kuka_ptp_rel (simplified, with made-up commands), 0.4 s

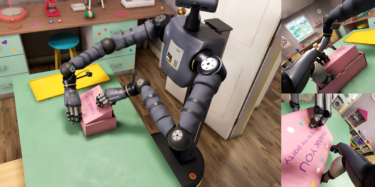R joints 65 19 -63 62 88 -68 -59, 624 -39 912, 9 0 -100, 2 100 0, 96, tips 15 -12 123, 21 98 126, 4 107 126, -13 107 122, -28 103 103. L joints 52 33 -77 128 5 -76 78, 478 -2 966, 32 -24 -92, -90 21 -37, 47, tips 16 -18 125, 21 -79 125, 4 -81 125, -12 -77 122, -27 -75 109. Torso joints 724. Base. Camera 780 918 1853, -36 -67 -64, -91 42 7

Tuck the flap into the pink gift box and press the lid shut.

R: SET_index({index_x -0.9, index_y 2.3, index_z -0.7})
L: PTP_REL {A1 2.21, A2 -0.94, A3 3.04, A4 -2.77, A5 15.24, A6 -2.18, A7 0.48}
L: GRIP(53.9)
L: SET_thumb({thumb_x 0.0, thumb_y 4.8, thumb_z 0.7})
L: SET_index({index_x -0.6, index_y -4.2, index_z 0.6})
L: SET_middle({middle_x 0.2, middle_y -5.3, middle_z -0.6})
L: SET_ring({ring_x 0.2, ring_y -3.9, ring_z 0.3})
L: SET_little({little_x 0.2, little_y -4.6, little_z 0.0})
